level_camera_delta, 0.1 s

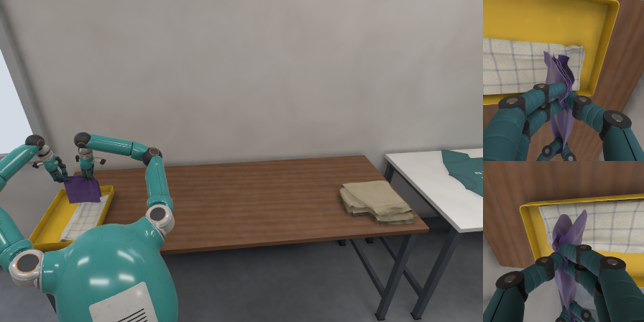R -736 854 1261, -20 96 22, 5 23 -97, 0, tips 0 -8 145, 12 4 146, -12 3 147. L -849 852 1245, 14 95 26, -15 -24 96, 0, tips 0 8 145, 12 -6 145, -12 -5 147. Base. Camera 1877, 0 52 85, 100 0 0

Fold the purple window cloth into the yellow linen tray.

R495507514498500500500t500525485i500482490m500478487 L494508514499501500500t500474484i500517491m500522488 B500500500
